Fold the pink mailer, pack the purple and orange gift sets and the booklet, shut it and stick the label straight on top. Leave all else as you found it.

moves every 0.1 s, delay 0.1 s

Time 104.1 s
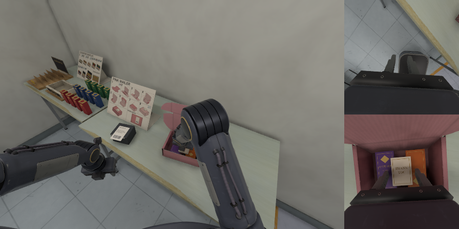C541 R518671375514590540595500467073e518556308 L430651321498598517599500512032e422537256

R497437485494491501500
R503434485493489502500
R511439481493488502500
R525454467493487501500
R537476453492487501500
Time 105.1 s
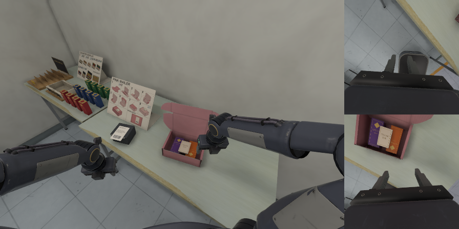C541 R541640340498598521600500508073e568537272 L429651322498598517599500512032e422537257

R508530489
R501520498
R500510499
hold
hold
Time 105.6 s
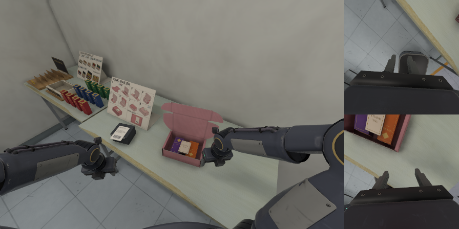C541 R545651336498598518599500513073e568537275 L430651322498598517599500512032e422537257

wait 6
R499499499 B501501497
B504506486
B508512470
R499500500 B511517455
B515522443
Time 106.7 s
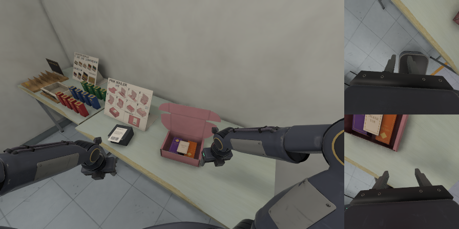C541 R544651336498598518599500513073e567537275 L429650322498598517599500512032e421537257

B517525434
B519527428
B520527426
B520527428
B517525434
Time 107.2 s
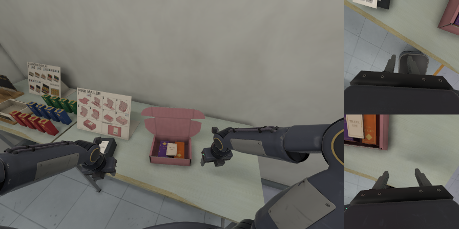C541 R545651336498598518599500512073e568537275 L430651322498598517599500512032e422537257

B514520446
B511516458
B507510473
hold
hold
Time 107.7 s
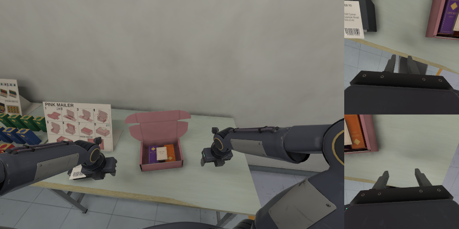C541 R545651335498598518599500513073e568537274 L430651322498599517599500512032e422537257

hold
hold
hold
hold
hold
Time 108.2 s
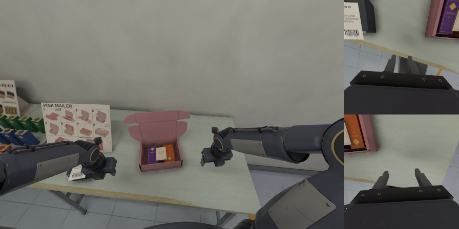C541 R545651336498598518599500513073e568537275 L430651322498598517599500512032e422537257

R497495513500487499460 L500495513500513501468
R493490528500474499460 L499490528500526502500
R490486540501463498460 L499486541500536502500
R489484545501458498500 L500485545501542502500
R488483547502455498500 L499483547501545502500
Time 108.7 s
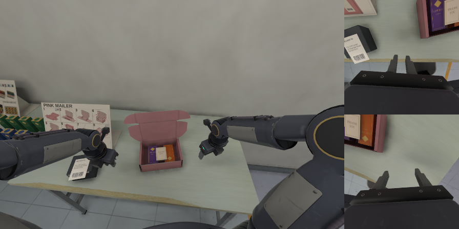C541 R541647348493598516587498550068e567538281 L429646334503599517596502474014e421539263

R488483548502454498460 L499483548502546502500
R489483547503454499460 L499483548502546502500
R489483547503454499467 L499484548503546502500
R489483547503454499500 L499483548503546501500
R489484545503457500500 L499484544503542501500
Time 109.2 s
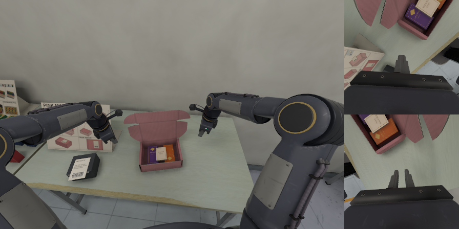C541 R535638373485598510522494597009e566545297 L429638359512598513546506412000e417546279

R492487536502471500500 L499487536502528500500
R495491523501488500500 L499491524501512500500
R496494513 L500494513
R498497506501499500500 L500497505501501500500
R500499502 L500498502
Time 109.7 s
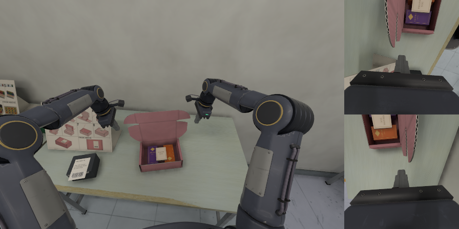C541 R532633387482598505487492599000e564554311 L428633374516598510513508401000e415555291

hold
hold
R500499499
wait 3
R501499498
hold
hold
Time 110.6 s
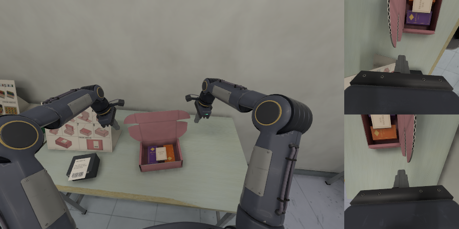C541 R532633388482598506487492599000e564555311 L428633374517598510513508401000e415555292

R500499499
hold
R494499503 L504500503
R485499511 L511500512
R480500513 L516500515500499500500
R484500507 L514500510
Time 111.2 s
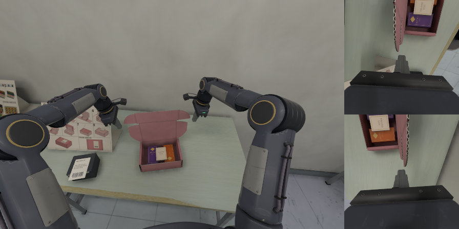C541 R528633391482598506487491599000e562556313 L431633378517598511513508401000e416556294

R490499497 L510499499
R496498489 L506498490
R495498484 L508498485
R495498480500499501500 L510498483
R493498478 L513498481
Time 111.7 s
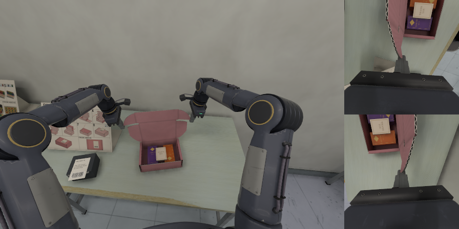C541 R525633388482598506487492599000e561555313 L435633375516598511514508401000e418556294

R491499476 L515498480
R486499476 L521498480
R481499476 L525499482
R476499480 L529499487
R472499485 L531499493
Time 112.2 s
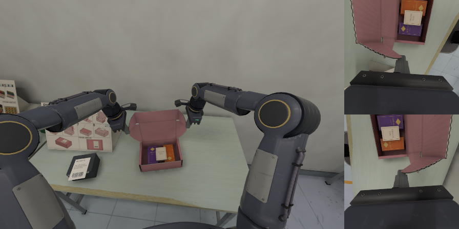C541 R518633376482598506486491599000e561550306 L444633366516598511514509401000e419550288

R482500493501500502500 L519500497501501498500
R503502500501499506500 L496502499503501495500
R521503505502499509500 L478503500505501492500
R528504506502499511500 L472504499505501491500
R527508512503498513500 L471507504505501489500
